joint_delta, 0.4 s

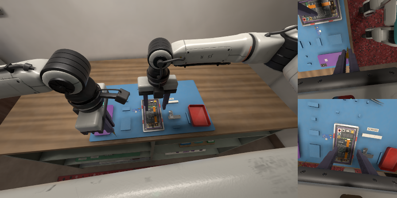R joints 89 27 -95 108 -92 85 -96, 399 -73 78, -1 0 -100, -4 -100 0, 66. L joints 82 36 -82 130 87 -96 0, 314 108 113, 0 -1 -100, -100 5 0, 10. Torso joints 408. Base. Head -8 54. Camera 141 -10 507, 58 -8 -81, -13 -99 0

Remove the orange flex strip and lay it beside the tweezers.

R480498472506471471513460 L495500494498494503500490 B500500500 E500500
